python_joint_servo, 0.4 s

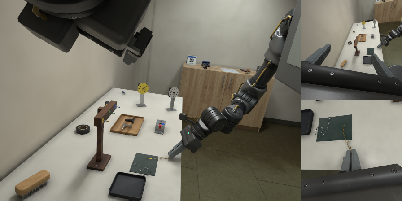R joints 11 27 -67 111 30 -64 -152, 432 -112 822, 62 16 -77, 25 -97 0, 3. L joints 59 75 -39 98 -53 41 -143, 534 372 1272, 35 -87 -34, -88 -20 -42, 110. Torso joints 855. Camera 397 624 1285, 18 -93 -33, -97 -22 10
right.servo_j([0.195, 0.471, -1.178, 1.934, 0.523, -1.116, -2.648])
right.gripper.move(0.003)
left.servo_j([1.033, 1.303, -0.682, 1.708, -0.933, 0.722, -2.489])
left.gripper.move(0.110)
torso.move(0.855)

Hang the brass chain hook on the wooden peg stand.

right.servo_j([0.233, 0.475, -1.382, 1.973, 0.834, -1.128, -2.787])
right.gripper.move(0.006)
left.servo_j([1.036, 1.303, -0.682, 1.709, -0.935, 0.722, -2.487])
torso.move(0.854)
